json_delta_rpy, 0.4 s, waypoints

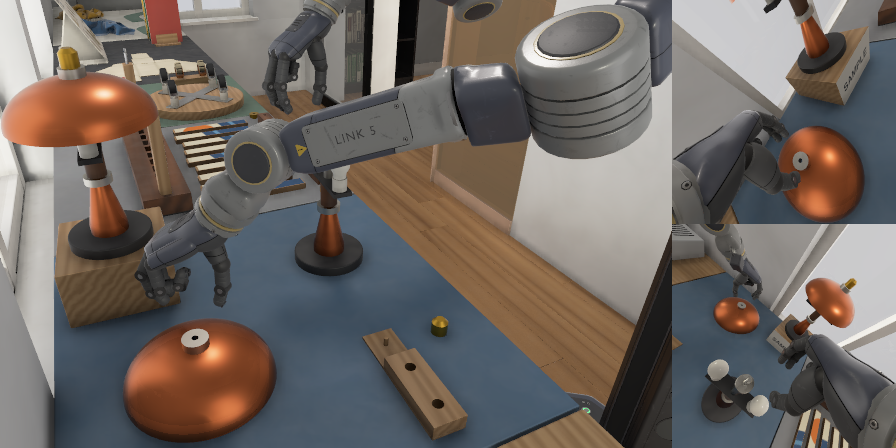R 601 14 1076, -6 4 -100, 71 71 -2, 44, tips 14 18 124, 24 77 125, 6 76 125, -10 40 66, -22 39 59. L 662 355 924, 0 0 -100, -100 -5 0, 56, tips 14 -11 124, 23 -82 126, 7 -82 125, -10 -41 66, -21 -39 60. Base. Camera 379 851 1348, 16 -85 -51, -98 -19 0

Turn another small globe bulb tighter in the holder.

{"right": {"position": {"x": -19.0, "y": -30.3, "z": -19.0}, "rotation": {"roll": 2.8, "pitch": 3.2, "yaw": 15.1}, "grip": 0.45, "thumb": {"thumb_x": -1.1, "thumb_y": 0.3, "thumb_z": 0.0}, "index": {"index_x": 0.5, "index_y": -0.7, "index_z": 0.0}, "middle": {"middle_x": 0.0, "middle_y": -0.1, "middle_z": 0.0}, "ring": {"ring_x": 0.0, "ring_y": 0.0, "ring_z": -0.1}, "little": {"little_x": 0.2, "little_y": -0.1, "little_z": 0.0}}, "left": {"position": {"x": 2.1, "y": 8.7, "z": -29.5}, "rotation": {"roll": 0.0, "pitch": 0.2, "yaw": 15.7}, "thumb": {"thumb_x": 0.0, "thumb_y": 0.2, "thumb_z": 0.0}, "index": {"index_x": 0.0, "index_y": -0.2, "index_z": 0.0}, "middle": {"middle_x": 0.0, "middle_y": -0.1, "middle_z": 0.0}, "ring": {"ring_x": 0.0, "ring_y": 0.0, "ring_z": 0.2}, "little": {"little_x": -0.4, "little_y": -0.1, "little_z": -0.7}}, "base": {"forward": 0.0, "left": 0.3, "turn_left": 0.0}}
